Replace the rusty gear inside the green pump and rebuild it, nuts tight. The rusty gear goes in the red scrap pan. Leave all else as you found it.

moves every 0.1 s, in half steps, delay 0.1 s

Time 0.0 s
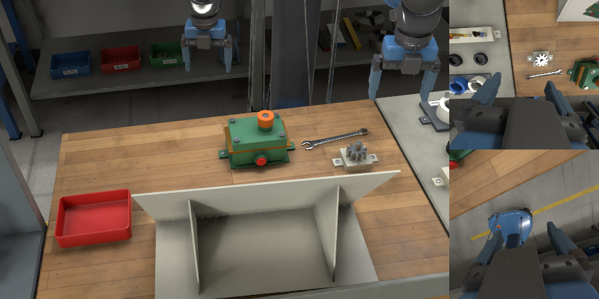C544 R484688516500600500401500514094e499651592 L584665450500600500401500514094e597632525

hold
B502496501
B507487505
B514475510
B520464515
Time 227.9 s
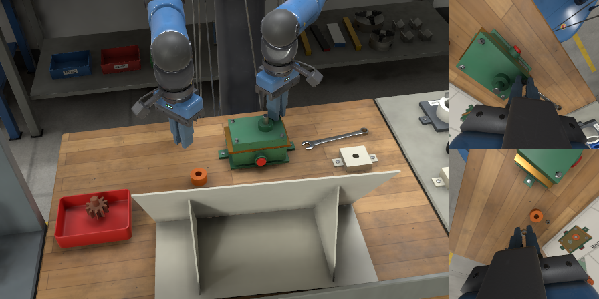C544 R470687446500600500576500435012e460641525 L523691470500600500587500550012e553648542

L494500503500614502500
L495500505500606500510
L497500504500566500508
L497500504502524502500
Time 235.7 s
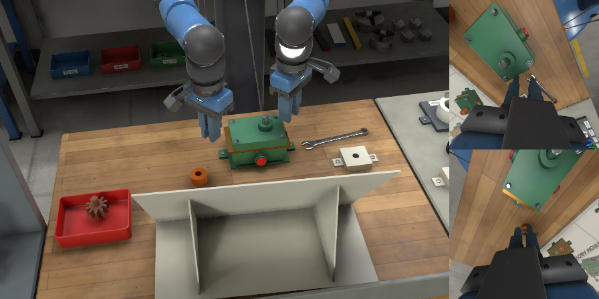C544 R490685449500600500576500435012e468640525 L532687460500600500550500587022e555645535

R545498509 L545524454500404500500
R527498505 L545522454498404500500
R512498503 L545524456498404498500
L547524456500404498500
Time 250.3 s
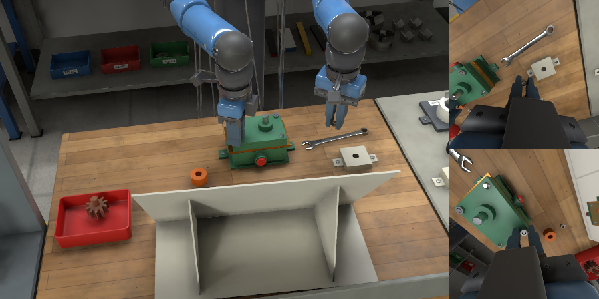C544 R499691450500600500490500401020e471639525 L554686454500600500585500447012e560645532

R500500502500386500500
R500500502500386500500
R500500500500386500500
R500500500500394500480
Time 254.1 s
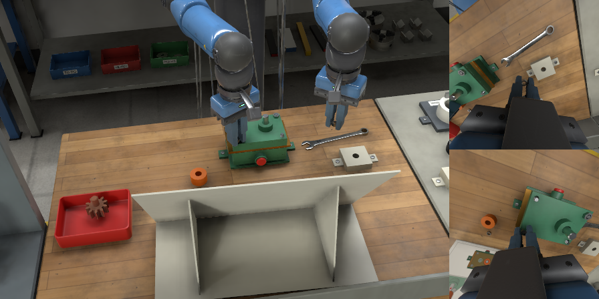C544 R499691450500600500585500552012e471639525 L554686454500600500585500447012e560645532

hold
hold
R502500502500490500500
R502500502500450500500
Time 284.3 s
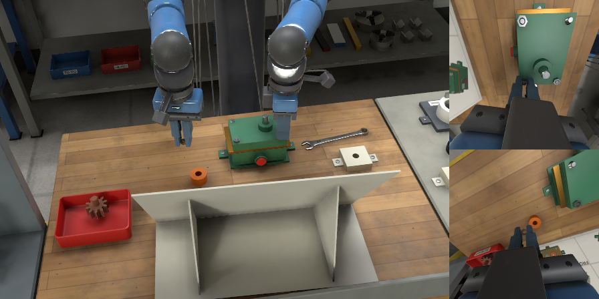C544 R470686446500600500599500486012e460640525 L525691453500600501532500595012e550642528

L496500500500614500500
L496500500500614502500
R498500502 L498500500500614502500
L498500500500614500500
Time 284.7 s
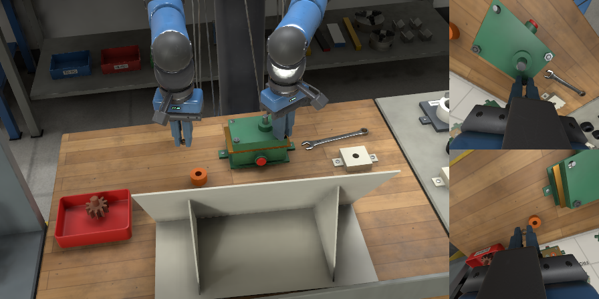C544 R470687446500600500599500486012e460641525 L525691453500600501593500536012e550642528

L498500500500608500510
L498500500500566500508
L498500502500522502500
hold
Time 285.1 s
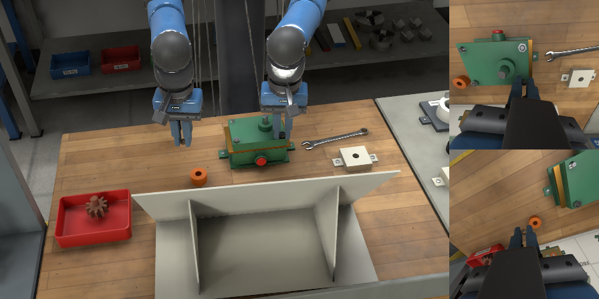C544 R470687446500600500599500486012e460641525 L525691453500600500599500485020e550642528

L500500500500492500500
L500500500500452500500
L500500500500408500500
L500500500500388500500
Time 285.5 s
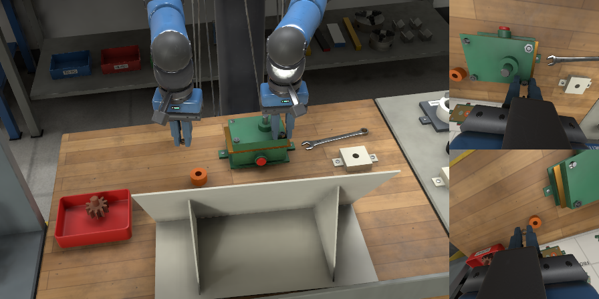C544 R470687446500600500599500486012e460641525 L525691453500600500598500521020e550642528

L500498500500386500500
L500498502500386500500
L500500502500386500500
L500500500500386500500
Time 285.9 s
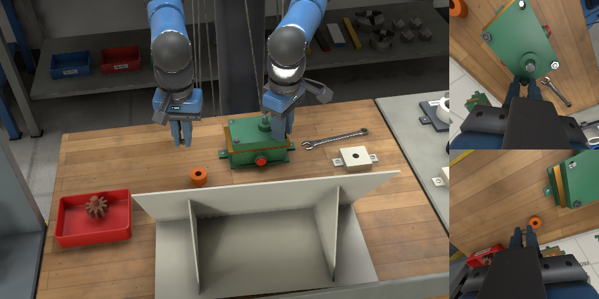C544 R470687446500600500599500486012e460641525 L525691453499600500556500583020e550642528

L500500500500386500500
L500500500500386500500
L500500500502386500500
L500498500502386500500
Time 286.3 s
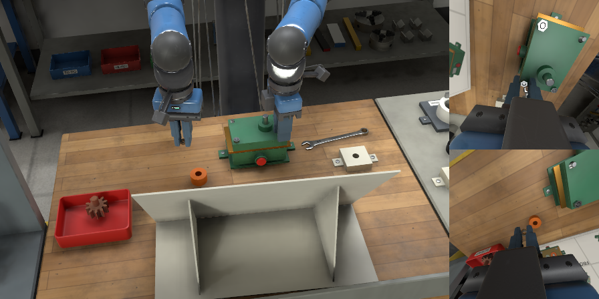C544 R470687446500600500599500486012e460641525 L525691453500600500462500592020e550642528

L500498500500386500500
L500500500500386500500
L500500502500386500500
L500498502500386500500
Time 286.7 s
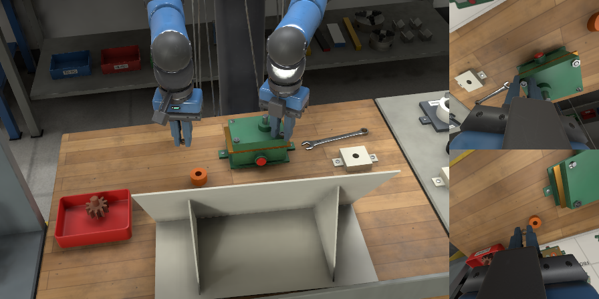C544 R470687446500600500599500486012e460641525 L525691453500600500409500541020e550642528

L500500500500386500500
L500500500500386500500
L500500500500386500500
L500498500500386500500
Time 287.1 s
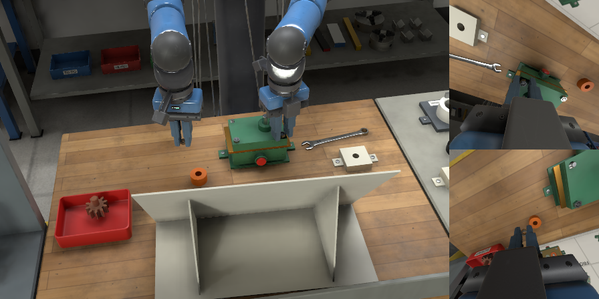C544 R470687446500600500599500486012e460641525 L525691453500600500416500446020e550642528

L500498500500386500500
L500500502500386500500
L500500502500386500500
L500500500500386500500
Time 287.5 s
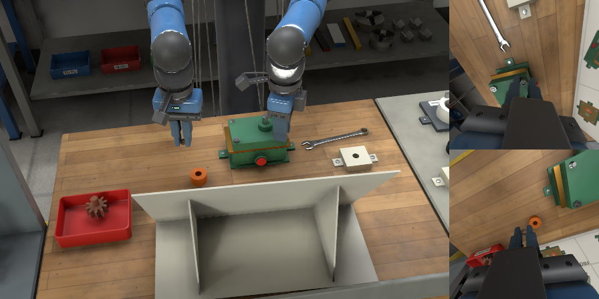C544 R470687446500600500599500486012e460641525 L525691453500600500476500403020e550642528

L500498500500394500480
L500498500500434500500
L500500500
hold
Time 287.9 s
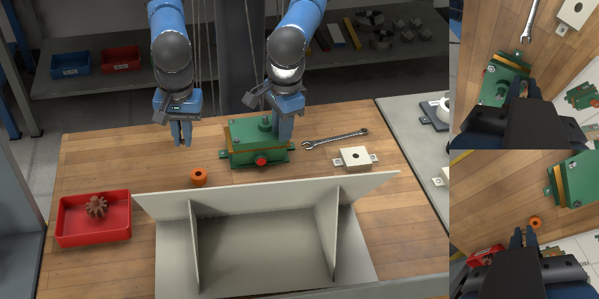C544 R470687446500600500599500486012e460641525 L525691453500600500537500407020e550642528

hold
hold
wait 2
L500500500498548500500
L500500500498596500500
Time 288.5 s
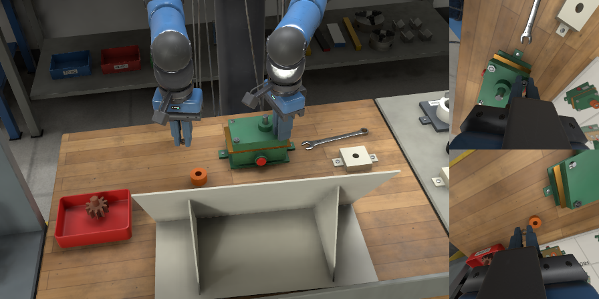C544 R470687446500600500599500486012e460641525 L525691453500600500532500405012e550642528

L500500500500612500500
L500500500500614500500
L500500500500614500500
L500500498500614500500
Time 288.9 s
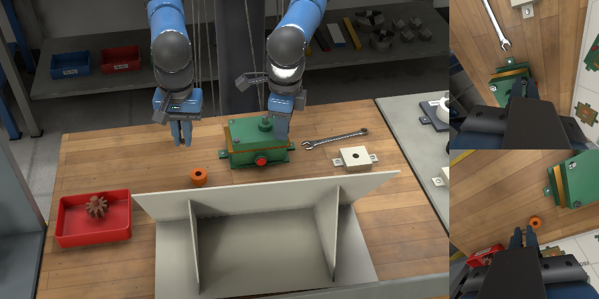C544 R470687446500600500599500486012e460641525 L525691453500600500459500409012e550642528

L500500498500614500500
L500500498500614500500
L500500498500614500500
L500500498500614500500
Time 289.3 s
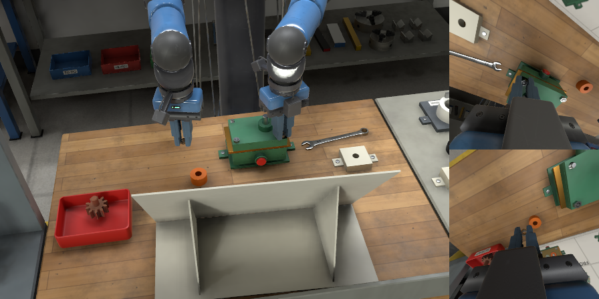C544 R470687446500600500599500486012e460641525 L525691453500600500401500483012e550642528

L500500498498614500500
L498500498498614500500
L498500498500614500500
L498500498500614500500
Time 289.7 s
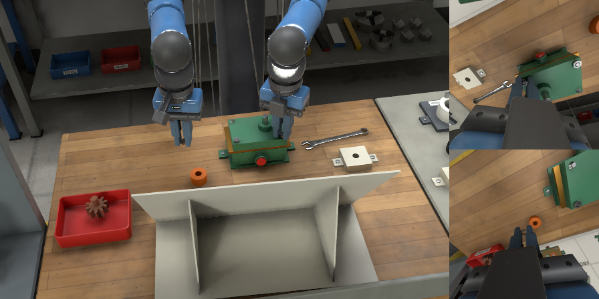C544 R470687446500600500599500486012e460641525 L525691453500600500424500565012e550642528

L498500498500614500500
L498500498500614500500
L496500498500614500500
L496500498500614500500
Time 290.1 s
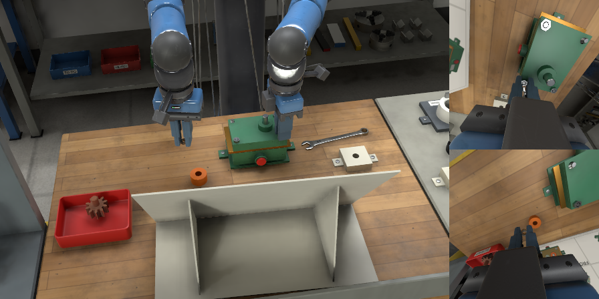C544 R470687446500600500599500486012e460641525 L525691453500600500500500600012e550642528

L496500500500614502500
L496500500500616502500
L496500500500614502500
L498500500500614500500
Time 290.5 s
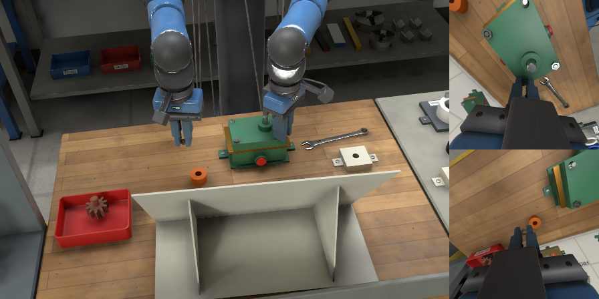C544 R470687446500600500599500486012e460641525 L525691453500600501577499564012e550642528

L498500500500614500500
L498500500500606502510
L498500502500566502508
hold
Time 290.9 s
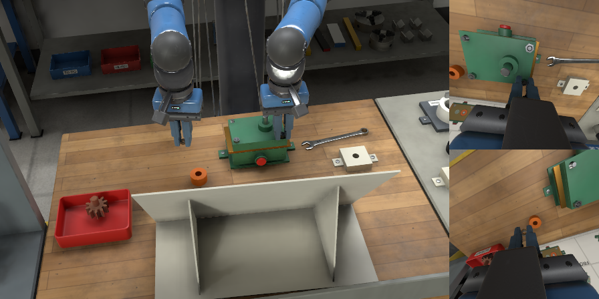C544 R470687446500600500599500486012e460641525 L525691453500600500599500489012e550642528

L498500502500504500500
hold
L500498500
L500498500500490500500
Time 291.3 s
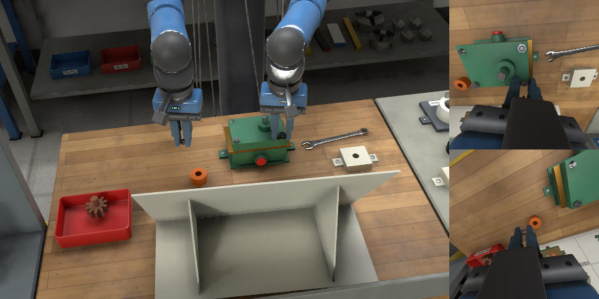C544 R470687446500600500599500486012e460641525 L525691453500600500599500485020e550642528

L500500500500452500500
L500500500500412500500
L502500500500394500500
L500498500500392500500
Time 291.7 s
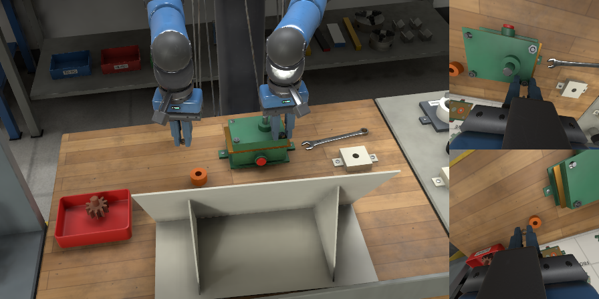C544 R470687446500600500599500486012e460641525 L525691453500600501595500530020e550642528

L500498500500390500500
L500500500500390500500
L500500500500390500500
L500500502500392500500
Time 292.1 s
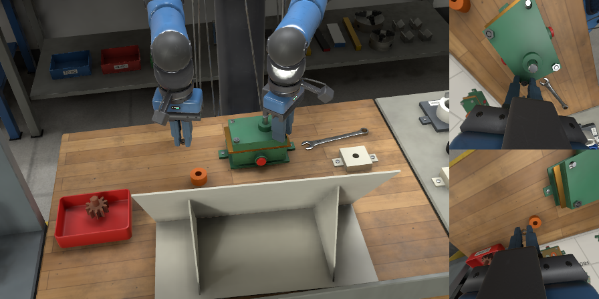C544 R470687446500600500599500486012e460641525 L525691453500600500541500591020e550642528

L500498502500392500500
L500500500500390500500
L500500500500390500500
L500500500500390500500
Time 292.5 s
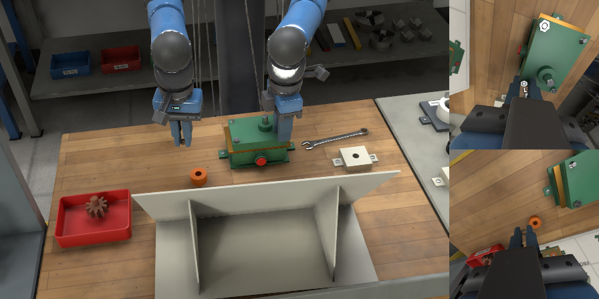C544 R470687446500600500599500486012e460641525 L525691453500600500460500592020e550642528

L500498500500392500500
L500500500500392500500
L500500500500390500500
L500500502500390500500
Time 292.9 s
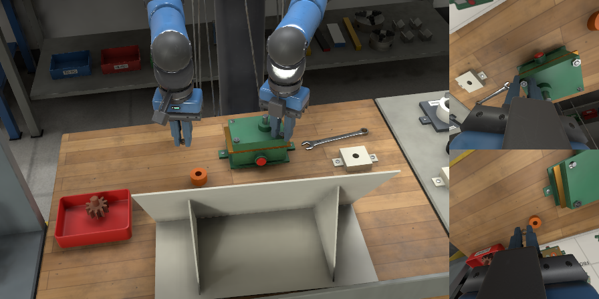C544 R470687446500600500599500486012e460641525 L525691453500600500409500542020e550642528

L500498502500390500500
L500498500500390500500
L500500500500390500500
L500500500500398500480
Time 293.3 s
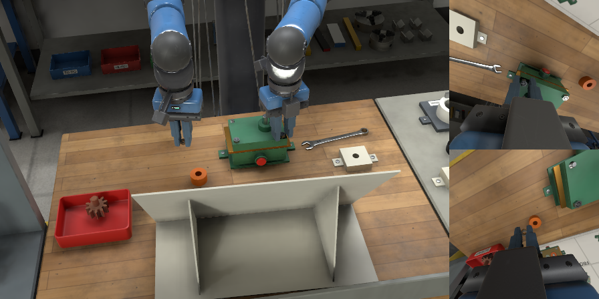C544 R470687446500600500599500486012e460641525 L525691453500600500408500460020e550642528

L500500500500438500500
L500498500500480500500
hold
hold
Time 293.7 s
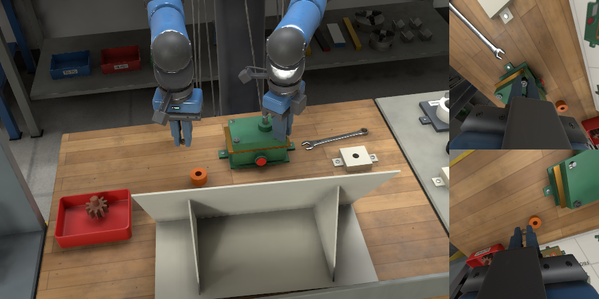C544 R470687446500600500599500486012e460641525 L525691453501600500438501422012e550642528

hold
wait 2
L498498500498548502500
L498498500500596502500
L498498500500612500500
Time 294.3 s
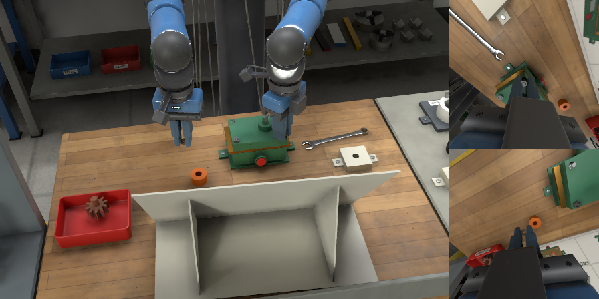C544 R470687446500600500599500486012e460641525 L525691453500600500420500440012e550642528

L498498500500614500500
L498498500500616500500
L498498500500614500500
L498498500500614500500
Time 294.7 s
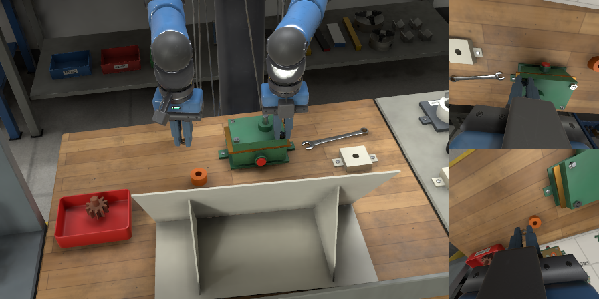C544 R470687446500600500599500486012e460641525 L525691453500600500403500523012e550642528

L498498500500614500500
L498498500500614500500
L498498500500614502500
L498498500500614502500
